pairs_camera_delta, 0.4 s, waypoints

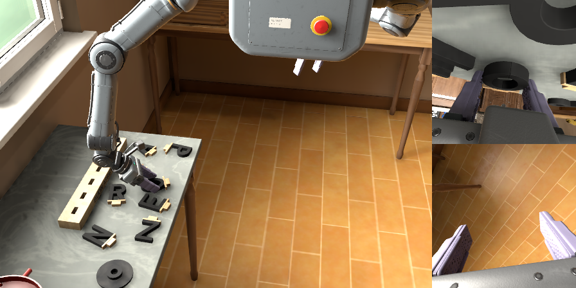R 348 -284 1920, -26 74 62, 80 -20 57, 94. L -215 131 1720, 67 48 57, -25 -58 77, 57. Base. Camera 1961, -1 -80 -60

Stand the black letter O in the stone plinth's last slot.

R: position x=-1 y=+0 z=+0 | L: position x=-15 y=-42 z=-7 rotation rx=-0.2 ry=-5.2 rz=+11.4 grip=-10 | base forward=+0 left=+0 turn_left=+0.0
